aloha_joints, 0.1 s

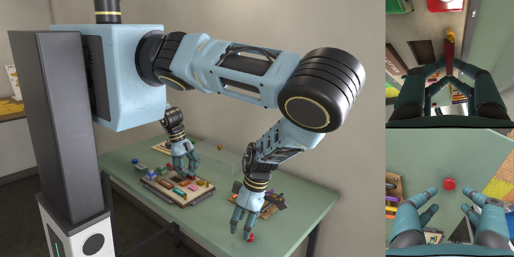R joints 55 92 -110 129 -122 45 30, 221 -318 41, -4 14 -99, -96 -28 0, 45, tips 19 -30 131, 19 31 131, -19 30 131, -19 -30 131. L joints 60 31 -107 112 -136 54 92, 323 -4 40, 11 -32 -94, 99 -4 13, 8, tips 19 12 130, 19 -13 131, -19 -5 128, -19 5 128. Torso joints 780. Base. Camera -318 -652 557, 67 66 -35, 70 -71 0
[1.050, 0.532, -1.873, 1.950, -2.374, 0.940, 1.601, 0.07, 0.019, 0.012, 0.130, 0.019, -0.013, 0.131, -0.019, -0.005, 0.128, -0.019, 0.005, 0.128, 0.954, 1.606, -1.916, 2.258, -2.130, 0.782, 0.527, 0.40, 0.019, -0.030, 0.131, 0.019, 0.031, 0.131, -0.019, 0.030, 0.131, -0.019, -0.030, 0.131, 0.780, 0.000, 0.000, 0.000]

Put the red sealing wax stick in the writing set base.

[1.058, 0.537, -1.862, 1.900, -2.238, 0.886, 1.511, 0.00, 0.019, -0.008, 0.120, 0.019, 0.019, 0.112, -0.019, 0.016, 0.114, -0.019, -0.015, 0.115, 0.955, 1.606, -1.915, 2.258, -2.128, 0.783, 0.526, 0.40, 0.019, -0.029, 0.131, 0.019, 0.031, 0.131, -0.019, 0.031, 0.131, -0.019, -0.031, 0.131, 0.780, 0.000, 0.000, 0.000]
